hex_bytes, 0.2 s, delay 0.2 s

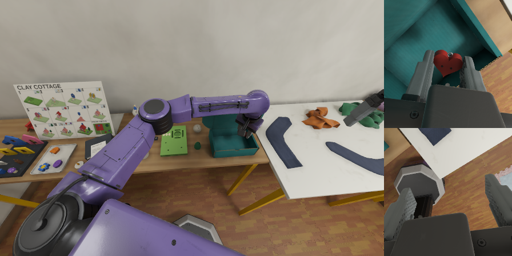R 517 273 246, 0 100 0, 95 0 -32, 94. L 252 482 386, 15 98 15, 70 0 -71, 37. Base. Head 18 49. Camera 1404, 0 76 65, 100 0 0

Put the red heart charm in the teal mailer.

80080080080080080000079E7E9A0E800800800BA9800800800800800
